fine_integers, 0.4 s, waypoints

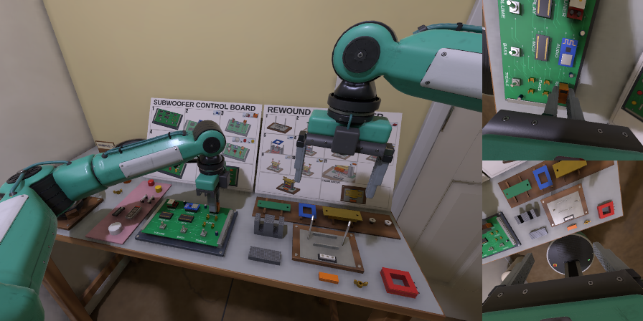R 502 9 245, 0 0 -100, 0 -100 0, 110. L 558 293 50, 0 0 -100, 99 17 0, 15. Base. Camera 139 36 477, 80 33 -50, 38 -92 0
50200,880,24544,31392,-15,-50,11000,55806,29284,5038,-20244,-24006,-25,1489,0,0,0

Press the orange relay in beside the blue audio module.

50146,855,24569,31403,-16,-24,11000,55819,29330,5310,-20243,-24015,-14,2889,10,2,0
